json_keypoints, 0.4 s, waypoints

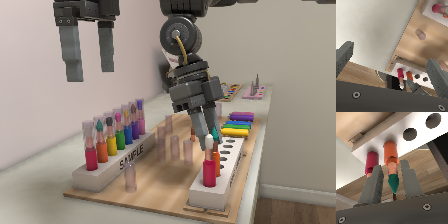R 446 92 118, -28 16 -95, -50 -86 0, 27. L 622 212 274, 0 0 -100, 0 -100 0, 110. Base. Camera 424 650 315, 18 -95 -24, -98 -18 -4
{"right": {"points": [479.3, 73.1, 231.9, 458.1, 112.6, 118.1, 434.2, 71.6, 118.2]}, "left": {"points": [622.4, 212.1, 394.1, 622.5, 147.1, 274.1, 622.5, 277.1, 274.1]}, "base": [0.0, 0.0, 0.000]}

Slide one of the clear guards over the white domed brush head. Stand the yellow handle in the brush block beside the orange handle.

{"right": {"points": [479.9, 72.4, 267.3, 458.7, 112.0, 153.6, 434.8, 71.0, 153.6]}, "left": {"points": [622.0, 207.3, 386.7, 619.2, 142.3, 266.7, 624.8, 272.2, 266.6]}}
